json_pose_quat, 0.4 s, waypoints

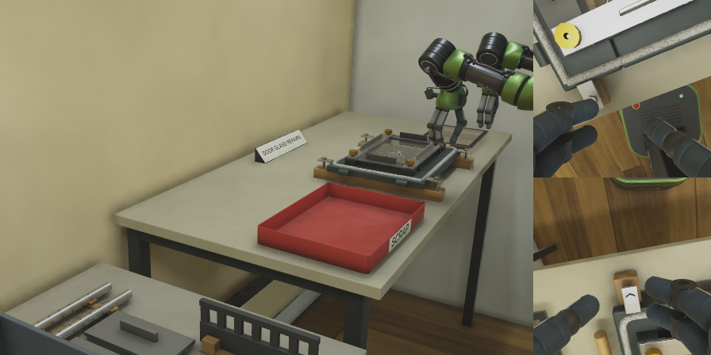R 457 -154 156, 1 0 -100, -7 100 0, 36, tips 0 -27 145, 12 26 146, -12 26 146. L 458 141 156, 1 1 -100, -31 -95 -1, 36, tips 0 27 145, 12 -27 146, -12 -27 146. Base. Camera -179 1676 578, 60 -73 -32, -77 -64 2
{"right": {"position": [0.457, -0.154, 0.156], "rotation": [0.006, -0.037, 0.999, 0.000], "gripper": 0.036, "thumb": [0.000, -0.027, 0.145], "index": [0.012, 0.026, 0.146], "middle": [-0.012, 0.026, 0.146]}, "left": {"position": [0.458, 0.141, 0.156], "rotation": [0.004, -0.987, 0.159, -0.003], "gripper": 0.036, "thumb": [0.000, 0.027, 0.145], "index": [0.012, -0.027, 0.146], "middle": [-0.012, -0.027, 0.146]}, "base": [0.000, 0.000, 0.000]}

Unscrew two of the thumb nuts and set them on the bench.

{"right": {"position": [0.452, -0.156, 0.157], "rotation": [-0.003, -0.044, 0.999, 0.000], "gripper": 0.040, "thumb": [0.000, -0.029, 0.145], "index": [0.012, 0.028, 0.146], "middle": [-0.012, 0.028, 0.146]}, "left": {"position": [0.454, 0.141, 0.156], "rotation": [0.000, -0.988, 0.155, 0.000], "gripper": 0.040, "thumb": [0.000, 0.029, 0.145], "index": [0.012, -0.028, 0.146], "middle": [-0.012, -0.028, 0.146]}}
